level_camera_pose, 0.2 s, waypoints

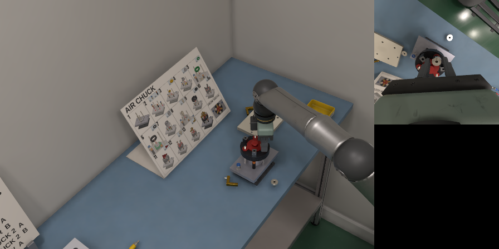R 153 1102 1015, 0 100 0, -7 0 -100, 32. Base. Camera 1256, -6 70 71, 100 9 0
R538775504500600500493500400032 B500500500

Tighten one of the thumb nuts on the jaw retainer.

R538775504500600500571500429032
